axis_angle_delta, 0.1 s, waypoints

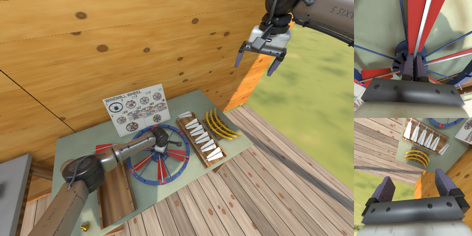R 616 -287 606, 0 0 -100, 55 83 -1, 94. L 562 59 96, -2 -5 -100, -93 36 0, 6. Base. Head -3 52. Camera 236 -4 820, 62 -4 -78, -6 -100 0

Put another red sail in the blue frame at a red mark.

right position: 0.0 0.0 0.0; rotation: 0.82 -0.18 0.54 0.5
left position: 0.1 0.1 -0.6; rotation: -0.16 -0.12 0.98 0.5; gripper: 0.0
base: -0.1 0.0 0.0
